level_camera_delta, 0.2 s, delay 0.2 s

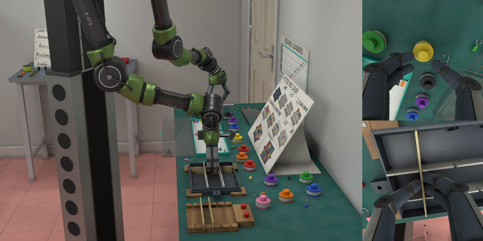R 90 689 1540, 1 99 -10, 2 -10 -99, 0, tips 0 -9 145, 12 7 147, -12 7 146. L 160 654 2238, 0 100 0, 96 0 28, 28, tips 0 23 146, 12 -22 147, -12 -22 147. Base. Camera 721, -1 32 95, 100 3 0

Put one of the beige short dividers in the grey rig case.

R500501500500500500512t500493500i500507500m500507500 L500500500500500500499t500500500i500500500m500500500 B500500500
